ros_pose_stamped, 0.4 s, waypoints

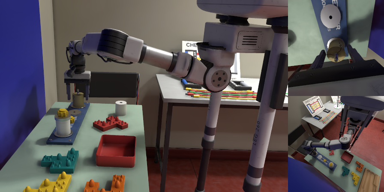R 692 -371 58, 0 0 -100, 99 -15 0, 70. Base. Camera 723 830 477, -26 -91 -32, -96 26 5
pose: {position: {x: 0.6923, y: -0.3711, z: 0.0581}, orientation: {x: 0.758, y: 0.652, z: 0.001, w: 0.001}}
gripper: {position: 0.0697}
base: {forward: 0.0000, left: 0.0000, turn_left: 0.000}

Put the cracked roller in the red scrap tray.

pose: {position: {x: 0.6924, y: -0.3710, z: 0.0581}, orientation: {x: 0.758, y: 0.652, z: 0.001, w: 0.002}}
gripper: {position: 0.0297}
base: {forward: 0.0000, left: 0.0001, turn_left: 0.000}
